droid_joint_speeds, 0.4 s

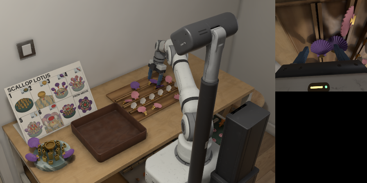R joints 32 68 49 13 70 54, 681 -331 40, 0 24 -97, -100 1 0, 75. Torso joints 512. Base. Camera -575 844 1205, 62 -52 -59, -64 -77 0

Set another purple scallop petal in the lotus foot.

[0.00, 0.01, 0.00, 0.00, 0.00, 0.00, 0.53, 0.000, 0.000, 0.000, 0.000]
